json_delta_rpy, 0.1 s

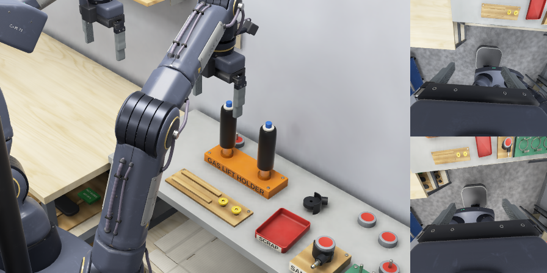R 428 -113 495, 0 0 -100, 0 -100 0, 110. L 384 219 512, 0 0 -100, 0 -100 0, 110. Base. Camera -424 -933 1240, 58 58 -58, 71 -70 1

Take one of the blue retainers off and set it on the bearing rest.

{"right": {"position": {"x": 1.4, "y": 1.0, "z": -0.4}}, "left": {"position": {"x": 1.4, "y": 1.0, "z": -0.6}}, "base": {"forward": 21.8, "left": 7.5, "turn_left": 0.2}}
